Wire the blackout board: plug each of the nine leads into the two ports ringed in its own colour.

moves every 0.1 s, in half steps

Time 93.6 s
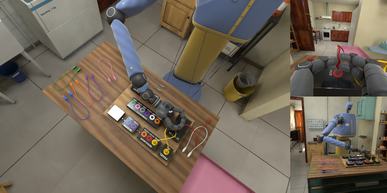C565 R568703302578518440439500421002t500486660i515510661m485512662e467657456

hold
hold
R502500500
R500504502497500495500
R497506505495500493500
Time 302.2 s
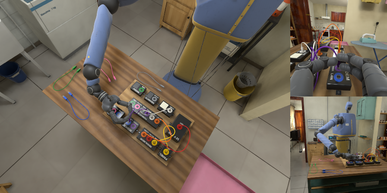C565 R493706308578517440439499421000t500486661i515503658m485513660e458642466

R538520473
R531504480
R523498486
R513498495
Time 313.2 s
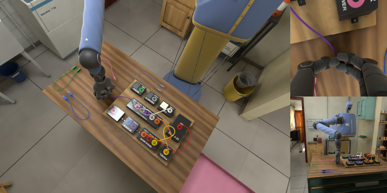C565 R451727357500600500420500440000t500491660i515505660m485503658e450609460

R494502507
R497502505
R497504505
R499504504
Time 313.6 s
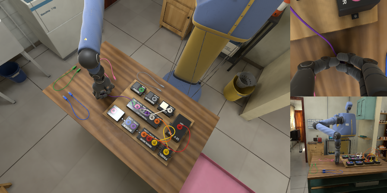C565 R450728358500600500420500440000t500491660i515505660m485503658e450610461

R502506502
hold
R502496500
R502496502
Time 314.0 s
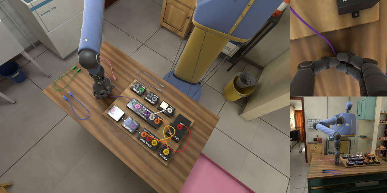C565 R450729358500600500420500440000t500491660i515505660m485503658e450610461

hold
hold
hold
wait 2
Rt500502497i500499499m500503501
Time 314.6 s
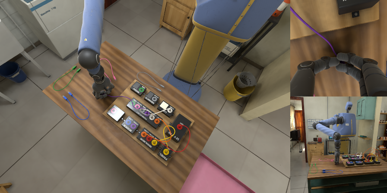C565 R450729358500600500420500440000t500491660i515505660m485503658e450610461

Rt500494498i500508500m500511502
Rt500486500i500517500m500518502
Rt500485499i500518500m500519502
Rt500489500i500516500m500517502
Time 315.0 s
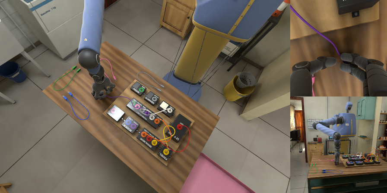C565 R450729358500600500420500440015t500479659i515518660m485517659e450610461

Ri500511499m500512501
Ri500507500m500509501
hold
hold
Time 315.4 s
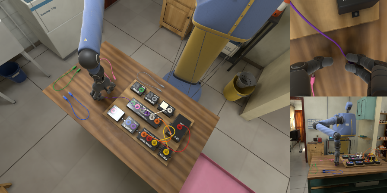C565 R450729358500600500420500440032t500474659i515529660m485529660e450610461

Ri500499500m500500501
Ri500498500m500499501
R502494500i500497500m500498501
Ri500497500m500497500
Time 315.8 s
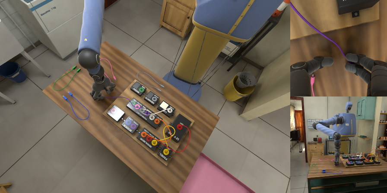C565 R450729358500600500420500440032t500474659i515528660m485529661e450610461

Ri500496500m500497500
R504490503m500497499
R502486502i500497500
R498476508
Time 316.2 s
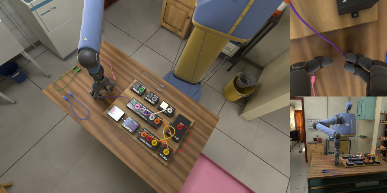C565 R449728358500600500420500440028t500474659i515525660m485525660e450610462

R493466515i500499500m500499500
R487456524i500501500e494478521
R482452527i500501500e492462521
R482460527e493468515
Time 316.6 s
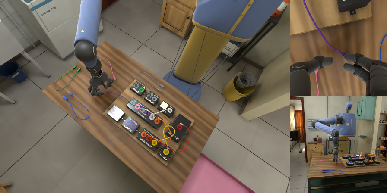C565 R447721362500600500420500440027t500475659i515524660m485524660e448604467

R488472520e496480511
R495484513e498494508
R499492506
hold
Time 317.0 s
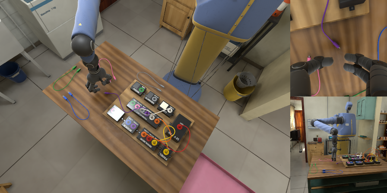C565 R444716366500600500420500440027t500475659i515524660m485524660e448601470

hold
hold
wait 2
R502496498
hold
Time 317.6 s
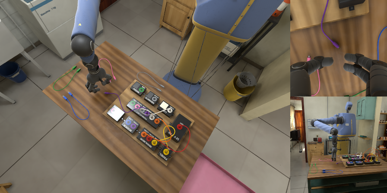C565 R444716365500600500420500440027t500475659i515524660m485524660e448601469

hold
hold
R504496499500490500500
R507496497500478502500t500504498i500497499m500497499
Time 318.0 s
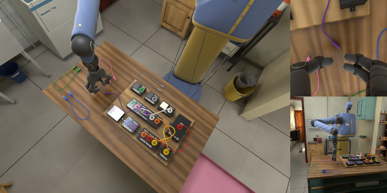C565 R444716365500600500422500438027t500475659i515524660m485524660e448601469

R507496493499458504500t500501500i500499500m500499500
R508496489501438504500t500505497i500495498m500495498
R511496486501424504500t500499500i500500501m500500501
R513498484503420507500t500499501e503492476
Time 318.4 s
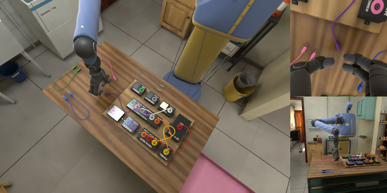C565 R446716362497600500461498408021t500477657i515522660m485521660e448601467

R511500488503432507500e502490478
R508500491505450505500m500501500
R505500497504470503500
R504500499502488500500
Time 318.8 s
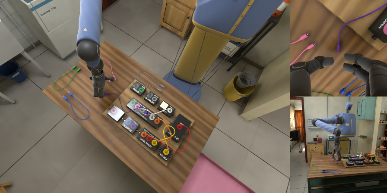C565 R446717360494600501492500400024t500476659i515523660m485523660e448599463

hold
R504498503500500500500
hold
R504496501
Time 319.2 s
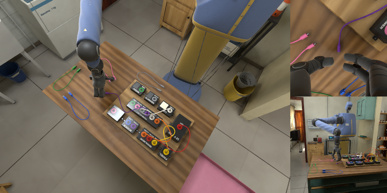C565 R447717361494600501493500400024t500476659i515523660m485523660e448599463

hold
hold
R510508500500500502500
R520518500499500504500
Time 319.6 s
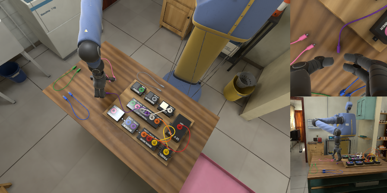C565 R447718360494600501493500400024t500476659i515523660m485523660e449599463

R531524500499500506500
R537522499501500506500
R535524499501500506500
R527524499
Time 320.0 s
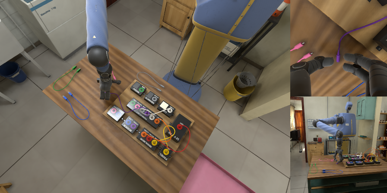C565 R454725360489599501493500400024t500476659i515523660m485523660e449602460

R514522501
R504520501
R502516502
R502512502
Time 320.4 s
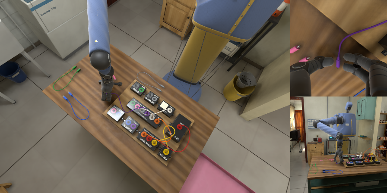C565 R455729360489599501493500400024t500476659i515523660m485523660e450605459

R504508501
R504506501
hold
hold
Rt500504500i500497501m500496500
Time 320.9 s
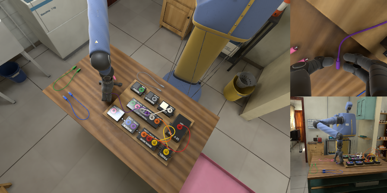C565 R455731360489599501493500400024t500476659i515522659m485523660e450606459

Rt500505500i500496501m500495500
Rt500505500i500496501m500495500
Rt500504500i500496501m500495500
Rt500503500i500496501m500495500
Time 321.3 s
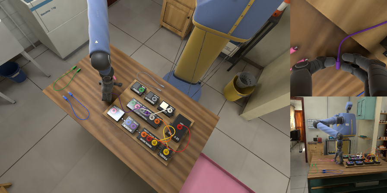C565 R455731360489599501493500400014t500481659i515518659m485517660e450606459

Rt500503500i500496501m500495500
Rt500503500i500496501m500495500
Rt500504500i500496501m500495500
Rt500499500i500496501m500500499
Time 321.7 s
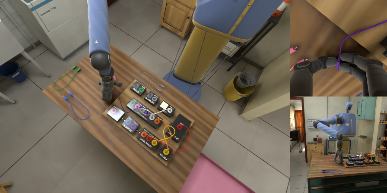C565 R455731360489599501493500400006t500484659i515513660m485512660e450606459

Ri500496501m500501500
R504500503i500495500
Ri500495500
R502500502500498502500i500496501
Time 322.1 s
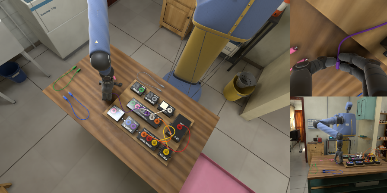C565 R455731360489599501493500400006t500482659i515508659m485513660e450606459

Ri500496501
Ri500496501
R504502503t500504498i500498499m500497499
Rt500505498
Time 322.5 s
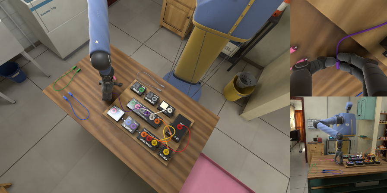C565 R455731360489599500493499400005t500482659i515506660m485513660e450606459

hold
Rt500505498
R502500502i500498499m500496498
Rt500505498i500497499
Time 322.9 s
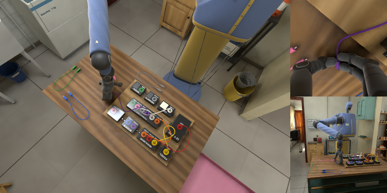C565 R455731360489599500494499400004t500484658i515506659m485513660e450606459

hold
Rt500506497m500495498
R502496502
R504486503i500496498m500494497
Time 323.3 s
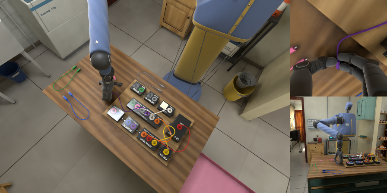C565 R455731360489599500494500400003t500484658i515507659m485513660e450606459

R504470503t500507497i500495498
R502442500496500499500
R502416500491502496500t500507496i500494497m500494497
R507396497480510488500t500508496
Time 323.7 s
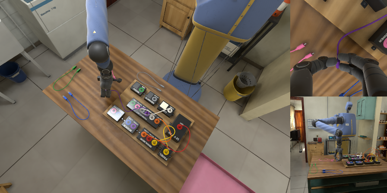C565 R455718360491599496492495400002t500485659i515506660m485512660e449602464

R510388492468520475500i500493497m500493497e486468599
R517404479463528462500t500509495
R526428462461532451500t500510495i500493496m500492496
R536456444465530444500t500510494i500492496m500491496
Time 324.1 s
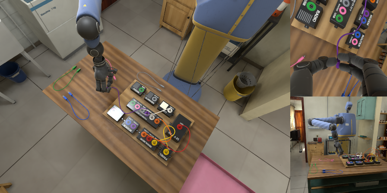C565 R460699353515594470467475409002t500485659i515506660m485512660e446598484

R542480433469524441500t500511494
R545494428472520439500i500491495m500490495
R547498428474518439500t500512493e504540501
R547498430475512442500
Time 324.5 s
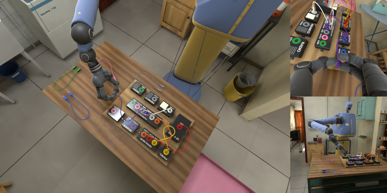C565 R469698339542577452447478418001t500485660i515505660m485512661e447604487

R547498430475508442500t500513492i500490494m500489494
R547502430477504444500
R549502428477502444500t500514491i500489494m500488494
R549502430476500446500
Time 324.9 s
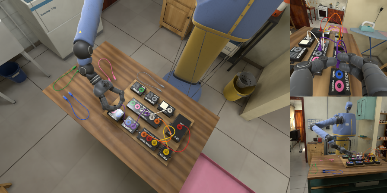C565 R480697322568543440437491423001t500485660i515505660m485512661e449617480

R546508434478498449500t500515490i500489493m500487493
R544522444482496458500
R545536452488496469500t500517490i500488493
R545546458494498480500e532564443
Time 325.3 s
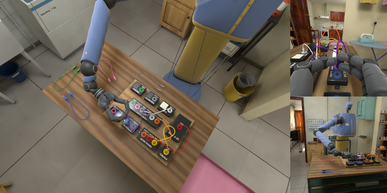C565 R489702310578517440439500421001t500485660i515505660m485512661e456636468

R548546463t500517489i500487492m500486492
R545532468i500488492
R540516473500502500500t500516489
R528506481t500516490i500488493m500487493
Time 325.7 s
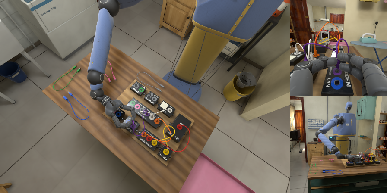C565 R496708304578515439439501421001t500485660i515505660m485512661e460643461

R520500490
R511496496
R504496499
hold
hold
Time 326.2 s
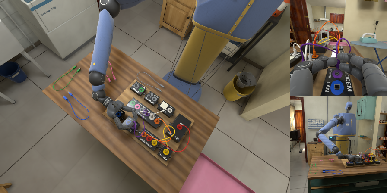C565 R499708302578515439438501421001t500485660i515505661m485512661e460644460

hold
R502498500504500503500
R500500502511500506500
R497502504514500509500
R499504506511500508500
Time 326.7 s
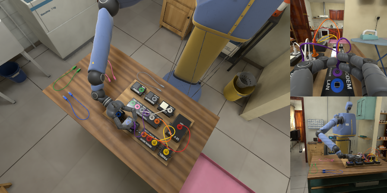C565 R498709302577521440438504422001t500485660i515505661m485512661e459640459

R502506502t500517489m500486492
R504508501t500516490m500486493
R506508499
R507506497
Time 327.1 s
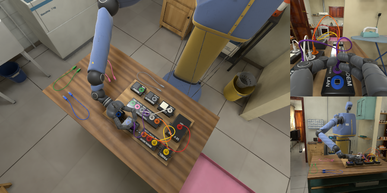C565 R498711302577524440438504422001t500485660i515505661m485512661e459640458

R509506498
R506508501
R504496501t500518487i500486491m500485491
hold
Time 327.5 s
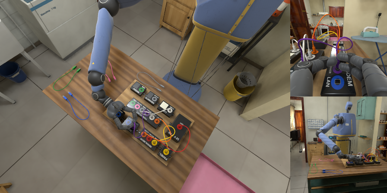C565 R498712302577524441438504422001t500485661i515505661m485511661e459640458

hold
R504498501
hold
hold
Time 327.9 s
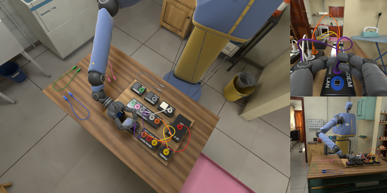C565 R498712302577524441438504422001t500485661i515505661m485511661e459640458

Rt500521486i500485490m500483490
R506494499t500522485i500484489m500482489
R504494501502500502500
R501494504t500521486i500485490m500483490
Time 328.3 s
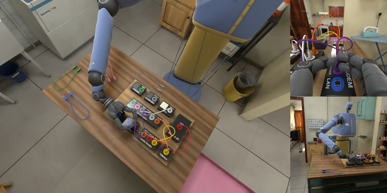C565 R499712302577525441438504422000t500485661i515504661m485511661e459640458

R501496506501500504500t500518488i500487492m500485492
R503502505t500517489i500488492m500486492
R502504500
R502508500
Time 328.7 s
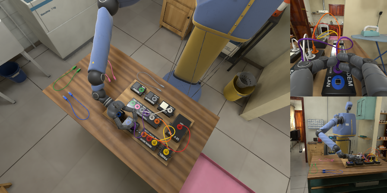C565 R498712303576526441438504422000t500485661i515505661m485511661e459639458

R502510500t500518487i500486491m500484491
R502498500t500521486i500484490m500483490
Rt500522484i500483489m500482489
hold
